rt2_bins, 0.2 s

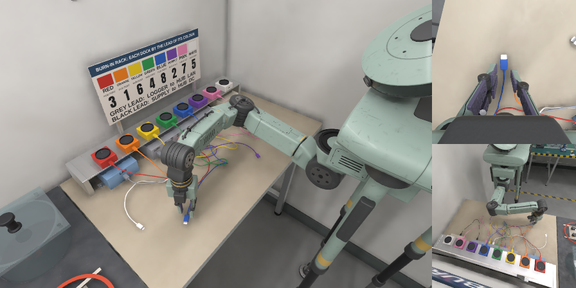R 520 368 891, 0 0 -100, 83 56 0, 27. Base. Camera 150 638 1582, 49 -56 -67, -76 -66 -1

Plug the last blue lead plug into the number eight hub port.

0 127 127 121 128 128 128 198 128 128 128
